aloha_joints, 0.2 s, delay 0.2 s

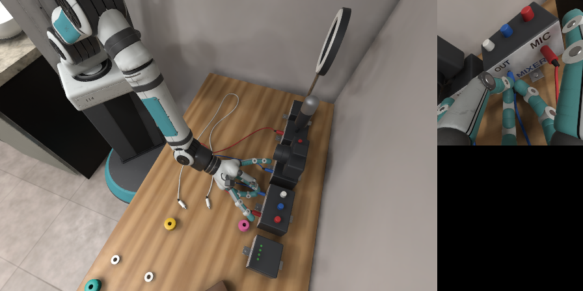R joints -18 49 106 152 43 12, 713 291 53, 72 56 -42, -33 -26 -91, 4, tips 0 -5 143, 97 -32 141, 10 8 146, -9 8 146, -97 -32 141. Torso joints 661. Camera 868 65 719, -46 27 -85, 51 86 -1
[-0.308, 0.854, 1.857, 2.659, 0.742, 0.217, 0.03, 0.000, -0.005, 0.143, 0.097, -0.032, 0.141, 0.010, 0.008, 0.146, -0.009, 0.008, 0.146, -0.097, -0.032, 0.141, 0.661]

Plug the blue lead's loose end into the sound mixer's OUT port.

[-0.315, 0.889, 1.820, 2.682, 0.794, 0.201, 0.00, 0.000, -0.002, 0.141, 0.091, -0.029, 0.144, 0.002, 0.003, 0.141, -0.003, 0.004, 0.142, -0.091, -0.029, 0.144, 0.661]
